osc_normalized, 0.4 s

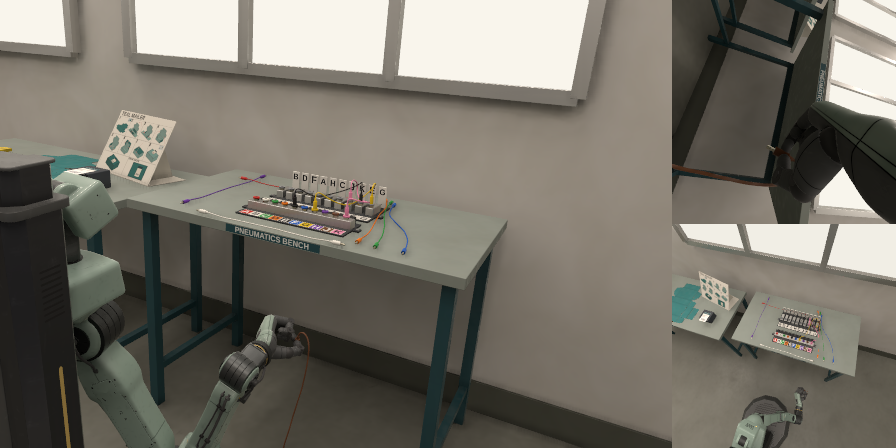R 418 -362 672, 78 -57 -26, 63 72 28, 0, tips 23 42 128, 25 66 130, 8 54 76, -13 52 68. Base. Camera -741 -833 1400, 90 31 -31, 34 -94 7

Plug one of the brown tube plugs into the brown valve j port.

[0.001, 0.001, 0.019, -0.025, 0.010, 0.022, 1.00, -0.008, -0.061, 0.031, -0.009, 0.051, 0.037, 0.000, 0.005, -0.007, 0.000, -0.001, -0.006, 0.000, 0.000, 0.000]
